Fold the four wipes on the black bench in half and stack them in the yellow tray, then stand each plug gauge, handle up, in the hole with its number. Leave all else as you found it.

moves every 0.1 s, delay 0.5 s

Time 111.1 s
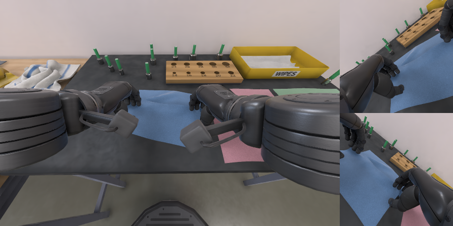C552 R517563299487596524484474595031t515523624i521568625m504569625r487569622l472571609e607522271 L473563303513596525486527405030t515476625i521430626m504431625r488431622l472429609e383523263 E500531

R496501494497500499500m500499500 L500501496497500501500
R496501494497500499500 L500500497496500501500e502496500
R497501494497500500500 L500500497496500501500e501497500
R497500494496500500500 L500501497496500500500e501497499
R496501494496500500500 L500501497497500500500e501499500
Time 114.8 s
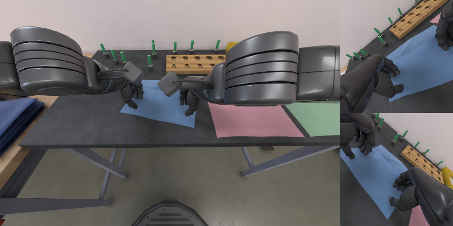C552 R511566309488599505483493598026t515526624i521567625m504567625r487568622l472570609e601525278 L472566317512599506485508401026t515474625i521433625m504433625r488432622l472430609e386525267 E500531

L500498499
hold
hold
L500500499
R500500499
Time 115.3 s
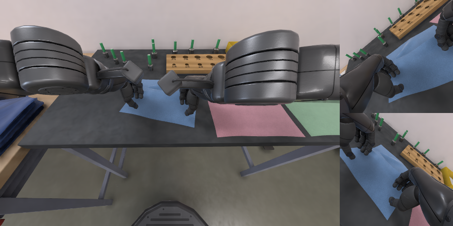C552 R511566309488599505483493598026t515526624i521567625m504567625r487568622l472570609e601525277 L472566316512599506485508401026t515474625i521433625m504433625r488432622l472430609e386524267 E500531

R500502499 L500501499
R500503499 L501502499
R501503499 L501502499
R501503499 L501502498
R501503499 L500502498
R500503499 L500502498
R500503499 L500502499
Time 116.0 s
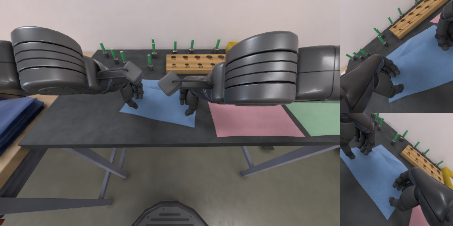C552 R511566309488599505483493598026t515526624i521567625m504567625r487568622l472570609e601525277 L472566316512599506485508401026t515474625i521433625m504433625r488432622l472430609e386524267 E500531

R500503499 L500502499499500500500
R501503499 L500502499
R501503499 L501502499
R502502497 L501501496
R502501494 L502501492
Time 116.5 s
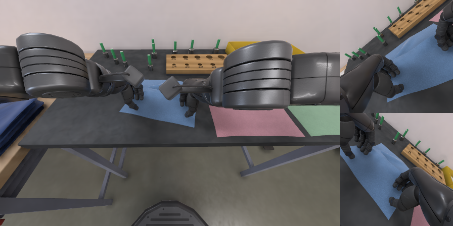C552 R512568309488599505483493598026t515526624i521567625m504567625r487568622l472570609e601526278 L472568316512599506485508401026t515474625i521433625m504433625r488432622l472430609e386525267 E500531

R503501492 L503501490t501501500
R503500491t499498501 L503501489
R504500491t498496501 L503500488t501505501
R504500491t498495501 L503500488t501507501
R504500491t498494501 L503500488t501508501
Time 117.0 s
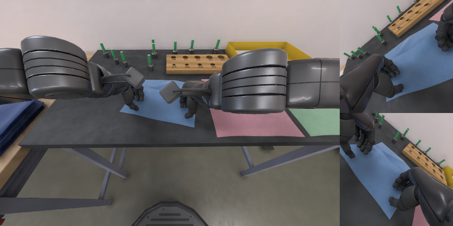C552 R512569308488599505483493598025t516527624i521567625m504567625r487568622l472570609e601527278 L472569316512599505485507401025t514473624i521433625m504433625r488432622l472430609e386525267 E500531

R503500491t498493502 L503500489t501508501
R503500491t498492502 L503500488
R503500491 L503500489t502507501
R503501491t498491501 L503500489
R504501491 L503500489t501506502
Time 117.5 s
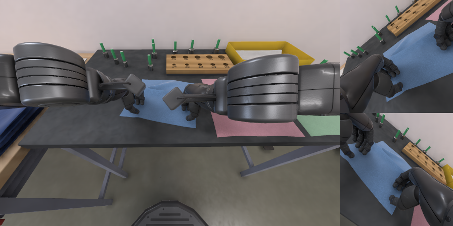C552 R513570305488599505483493598022t516530624i521567625m504567625r487568622l472570609e603527276 L473569311512599505486507401023t515471624i521433625m504433625r488432622l472430609e386524267 E500531

R504501491t498491501 L503500488
R504501491t498490501 L504501488e502495500
R503501491 L504501488
R503501490t498490501 L503501488t501507501
R503501490t498491501 L503501488t501507501
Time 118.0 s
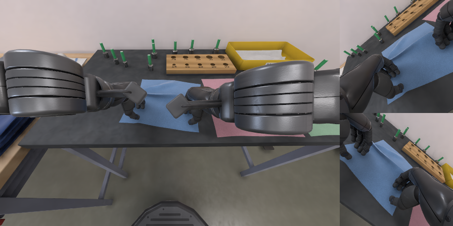C552 R514569302488599505483493598023t515529624i521567625m504567625r487568622l472570609e604526276 L474569307512599505486507401026t516474624i521433625m504433625r488432622l472430609e386524267 E500531

R504501490 L503501488
R504501491 L503501488t501508501
R504501491 L503501488
R503501491 L503501488
R503501491 L503501488t501508501
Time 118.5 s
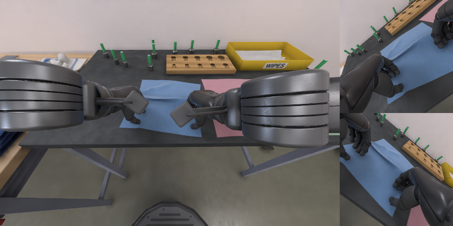C552 R515569299488599505483493598025t515527624i521567625m504567625r487568622l472570609e605526275 L475569303512599506486507401025t515473625i521433625m504433625r488432622l472430609e387522267 E500531

R503501491 L503501488
R504501491 L503501489
R503499493 L502499492
R502496495 L501496495
R500493498 L501494497
